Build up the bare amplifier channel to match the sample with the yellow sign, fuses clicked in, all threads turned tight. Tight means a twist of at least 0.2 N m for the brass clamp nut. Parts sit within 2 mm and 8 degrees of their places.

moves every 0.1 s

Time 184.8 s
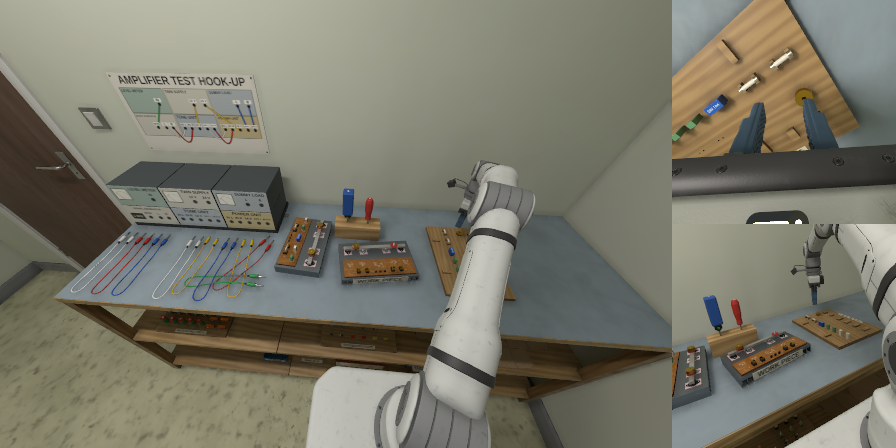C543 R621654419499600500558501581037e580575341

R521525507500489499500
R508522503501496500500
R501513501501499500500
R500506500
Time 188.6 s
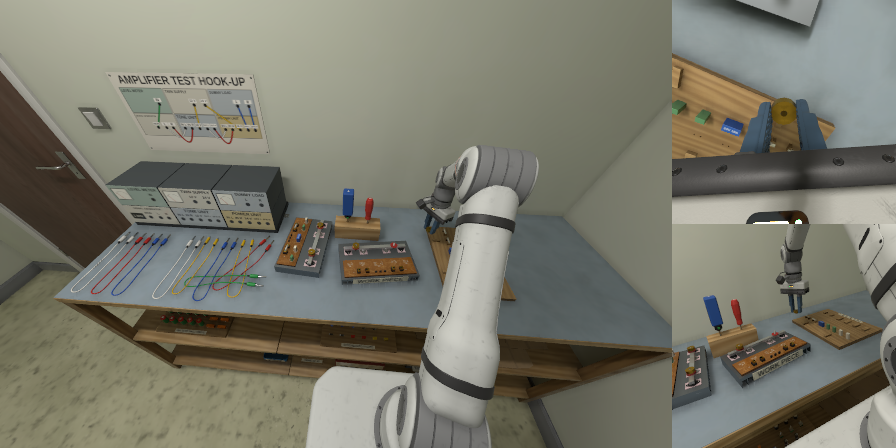C543 R587654408500600501456500590024e559548331

R448499483500467500500
R448499483500468501500
R450499484500468501500
R453500486500470501500
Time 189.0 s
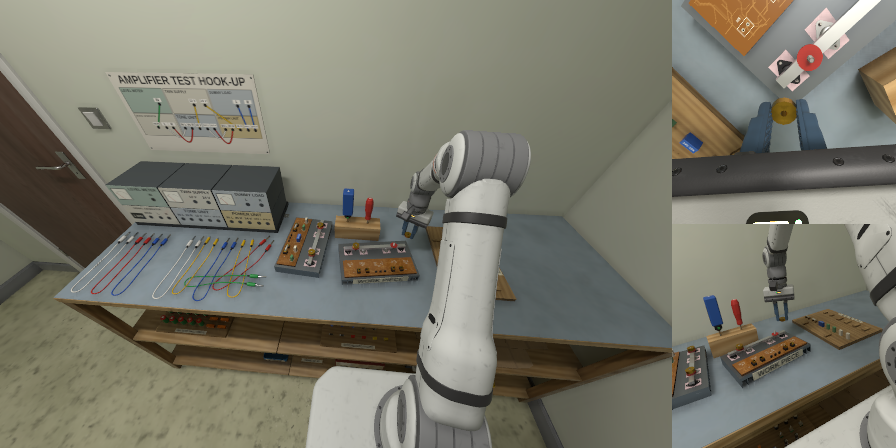C543 R564654401500600501418500558024e548540326

R467505490500479500500
R483510494500489500500
R494509498500495501500
R498504500
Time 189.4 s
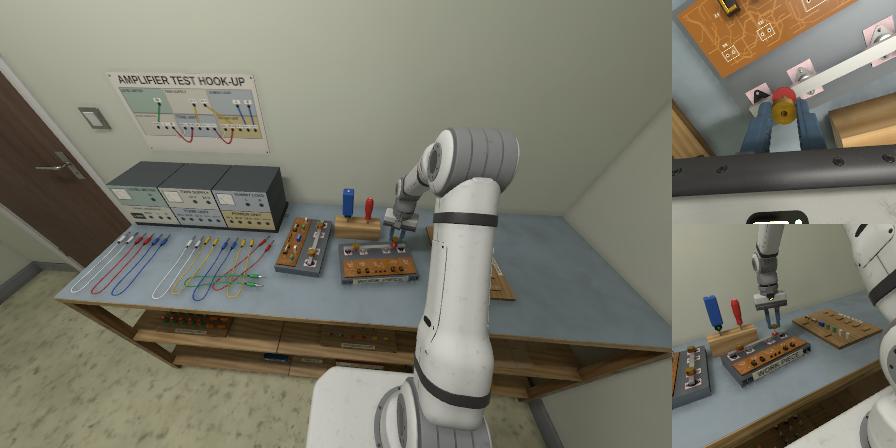C543 R552657397500600501406500533024e543539326

R500501500
hold
hold
hold
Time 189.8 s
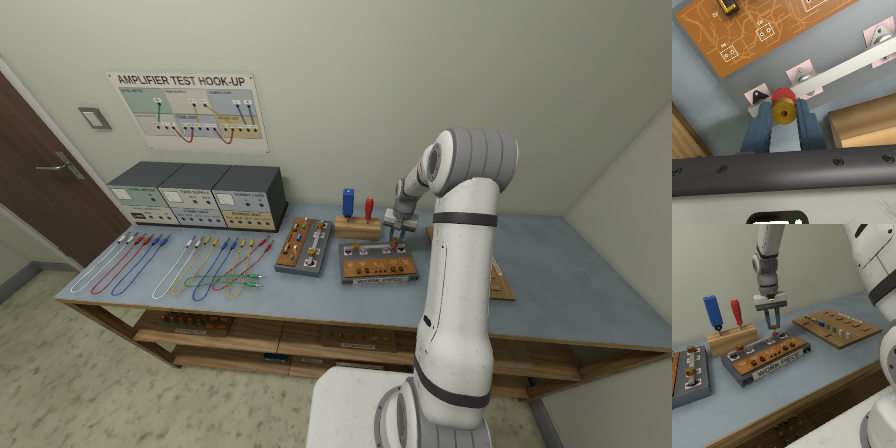C543 R552657398499600501406499533024e543539326

R500501500
R500502500500500499500
R500504500
R500505500
